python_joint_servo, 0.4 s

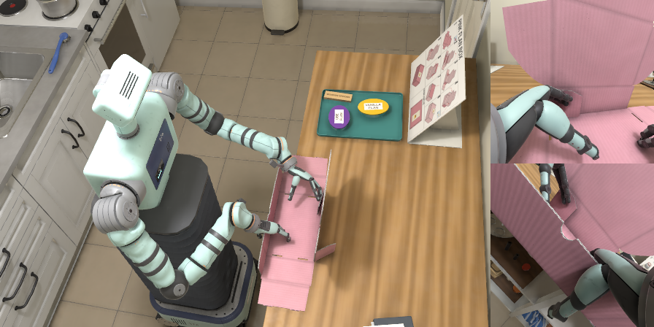R joints 24 22 -51 109 27 -97 87, 409 -55 871, 6 0 -100, 100 8 6, 81, tips 13 -6 103, 18 89 104, 3 92 105. L joints 14 20 -19 97 55 -47 52, 498 85 919, 12 -79 -61, -99 -11 -5, 81, tips 13 10 103, 18 -88 105, 3 -88 106. Torso joints 340. Base. Camera 694 -820 2454, -23 54 -81, 97 21 -13
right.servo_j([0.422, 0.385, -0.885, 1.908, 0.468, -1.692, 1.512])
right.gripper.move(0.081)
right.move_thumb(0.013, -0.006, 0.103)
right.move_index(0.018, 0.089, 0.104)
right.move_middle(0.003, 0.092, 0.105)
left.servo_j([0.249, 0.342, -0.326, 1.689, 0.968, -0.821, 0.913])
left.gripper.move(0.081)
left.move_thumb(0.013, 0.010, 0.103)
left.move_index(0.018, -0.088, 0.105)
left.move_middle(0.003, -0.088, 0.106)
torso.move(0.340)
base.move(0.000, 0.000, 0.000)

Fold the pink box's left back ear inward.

right.servo_j([0.425, 0.379, -0.876, 1.879, 0.511, -1.697, 1.502])
right.gripper.move(0.069)
right.move_middle(0.004, 0.070, 0.107)
left.servo_j([0.090, 0.489, -0.255, 1.852, 1.008, -0.752, 0.853])
left.gripper.move(0.080)
left.move_thumb(0.013, 0.010, 0.104)
left.move_index(0.018, -0.089, 0.105)
left.move_middle(0.004, -0.090, 0.105)
